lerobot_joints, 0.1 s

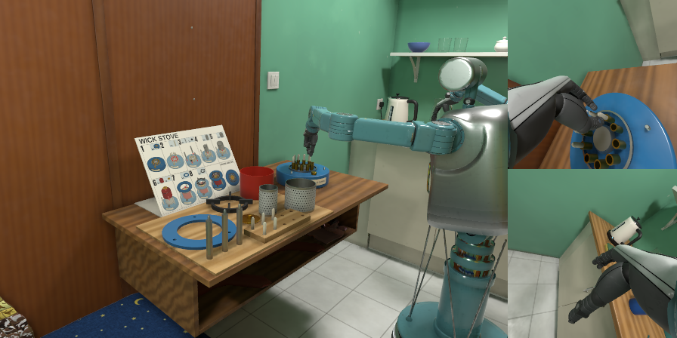R joints 116 97 -73 115 75 -91 42, 424 -521 249, 0 0 -100, 88 -48 0, 96, tips 15 -12 123, 21 106 124, 4 106 125. L joints 108 41 -94 78 87 -52 10, 671 210 135, 2 -1 -100, -88 48 -2, 8, tips 15 -30 124, 15 -64 126, 6 -44 74. Torso joints 208. Base. Camera -422 1443 538, 74 -61 -29, -63 -78 2
{"right_j1.pos": 115.5, "right_j2.pos": 97.4, "right_j3.pos": -73.2, "right_j4.pos": 115.1, "right_j5.pos": 74.9, "right_j6.pos": -90.7, "right_j7.pos": 42.1, "right_grip.pos": 100, "right_thumb_x.pos": 15.0, "right_thumb_y.pos": -12.0, "right_thumb_z.pos": 123.1, "right_index_x.pos": 21.2, "right_index_y.pos": 105.6, "right_index_z.pos": 124.3, "right_middle_x.pos": 4.0, "right_middle_y.pos": 106.3, "right_middle_z.pos": 125.3, "left_j1.pos": 107.6, "left_j2.pos": 41.5, "left_j3.pos": -93.8, "left_j4.pos": 78.3, "left_j5.pos": 87.4, "left_j6.pos": -52.4, "left_j7.pos": 10.5, "left_grip.pos": 9, "left_thumb_x.pos": 14.8, "left_thumb_y.pos": -30.3, "left_thumb_z.pos": 124.4, "left_index_x.pos": 15.4, "left_index_y.pos": -63.5, "left_index_z.pos": 125.5, "left_middle_x.pos": 5.9, "left_middle_y.pos": -43.5, "left_middle_z.pos": 73.7, "t1.pos": 208.3, "forward.pos": 0.0, "left.pos": 0.0, "turn_left.pos": 0.0}

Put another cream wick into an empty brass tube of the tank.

{"right_j1.pos": 115.5, "right_j2.pos": 97.4, "right_j3.pos": -73.2, "right_j4.pos": 115.1, "right_j5.pos": 74.9, "right_j6.pos": -90.7, "right_j7.pos": 42.1, "right_grip.pos": 100, "right_thumb_x.pos": 15.0, "right_thumb_y.pos": -12.0, "right_thumb_z.pos": 123.1, "right_index_x.pos": 21.2, "right_index_y.pos": 105.6, "right_index_z.pos": 124.3, "right_middle_x.pos": 4.0, "right_middle_y.pos": 106.3, "right_middle_z.pos": 125.3, "left_j1.pos": 110.6, "left_j2.pos": 43.1, "left_j3.pos": -94.0, "left_j4.pos": 81.2, "left_j5.pos": 84.9, "left_j6.pos": -55.9, "left_j7.pos": 17.7, "left_grip.pos": 11, "left_thumb_x.pos": 14.9, "left_thumb_y.pos": -28.7, "left_thumb_z.pos": 124.4, "left_index_x.pos": 15.3, "left_index_y.pos": -65.1, "left_index_z.pos": 125.6, "left_middle_x.pos": 6.0, "left_middle_y.pos": -43.5, "left_middle_z.pos": 74.6, "t1.pos": 208.3, "forward.pos": 0.0, "left.pos": 0.2, "turn_left.pos": 0.0}
